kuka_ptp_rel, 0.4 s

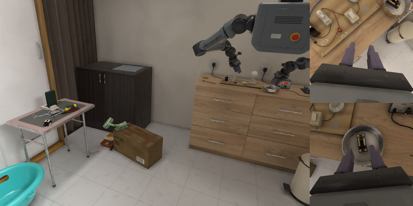R joints 38 48 -75 113 -22 -51 -95, 481 -129 301, 59 21 -77, 34 -94 0, 42. L joints 22 53 -34 116 -62 -25 -113, 457 192 364, 36 -43 -83, -77 -64 0, 34. Torso joints 516. Base. Camera -1458 236 733, 86 34 -38, 38 -92 3

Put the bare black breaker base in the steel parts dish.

R: PTP_REL {A1 -1.12, A2 8.09, A3 3.06, A4 14.31, A5 -7.90, A6 -4.55, A7 8.58}
L: PTP_REL {A1 0.08, A2 0.00, A3 0.02, A4 -0.08, A5 -0.05, A6 0.05, A7 -0.03}
